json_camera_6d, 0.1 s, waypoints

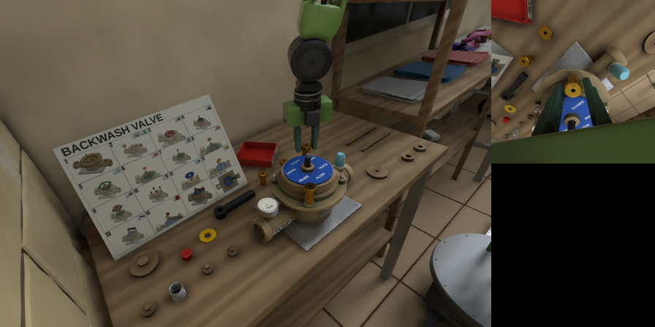R 165 -39 708, 11 81 57, 98 -18 6, 34. Base. Camera 529, -11 -81 -57
{"arm": {"position": [0.165, -0.039, 0.708], "rotation": [-0.151, -0.557, 0.817, 0.982, -0.176, 0.062], "gripper": 0.034}, "base": [0.000, 0.000, 0.000]}

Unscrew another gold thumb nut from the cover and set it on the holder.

{"arm": {"position": [0.165, -0.038, 0.708], "rotation": [0.091, -0.582, 0.808, 0.990, -0.036, -0.138], "gripper": 0.021}, "base": [0.000, 0.000, 0.000]}
